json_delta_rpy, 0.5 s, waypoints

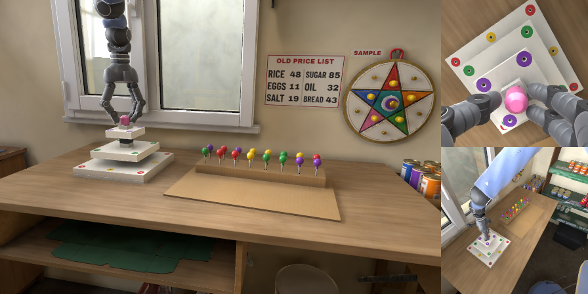R 771 2 1035, -1 0 -100, 79 -62 -1, 31, tips 0 -27 176, 15 26 178, -15 26 178. Base. Camera -104 -498 1196, 95 17 -26, 19 -98 2

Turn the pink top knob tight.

{"arm": {"position": {"x": 0.0, "y": -0.4, "z": 0.3}, "rotation": {"roll": 0.2, "pitch": 0.0, "yaw": 3.7}, "grip": 0.17, "thumb": {"thumb_x": 0.0, "thumb_y": 4.0, "thumb_z": 0.0}, "index": {"index_x": 0.0, "index_y": -4.0, "index_z": 0.0}, "middle": {"middle_x": 0.0, "middle_y": -4.0, "middle_z": 0.0}}}
